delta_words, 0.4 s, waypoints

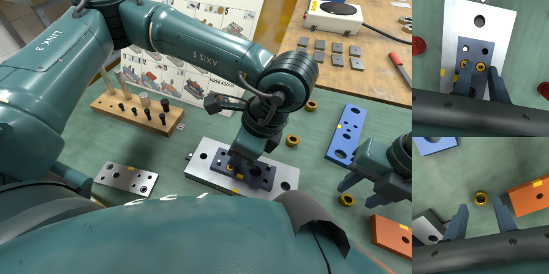R 300 360 138, 0 100 1, 79 0 -61, 41. L 67 349 221, -18 98 9, 44 -1 90, 26. Base. Head 24 52. Camera 409, 0 79 61, 100 0 0

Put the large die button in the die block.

R right 1 down 23 L left 30 up 35 away 17 tipnear 1 tipright 2 B500500500
